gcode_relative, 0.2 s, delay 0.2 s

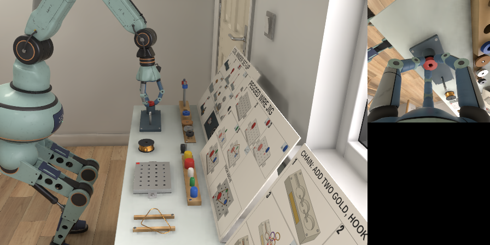R 435 -139 819, 5 -8 -100, 57 -82 9, 24, tips 0 -17 144, 19 9 145, -19 9 146. Base. Camera 482 -1576 1357, 6 91 -40, 100 -5 2

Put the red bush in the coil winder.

G91 G1 X0.0 Y0.0 Z0.0 A0.0 B0.0 C0.0 S27.9
M100 (thumb) 0.0 -1.0 0.1
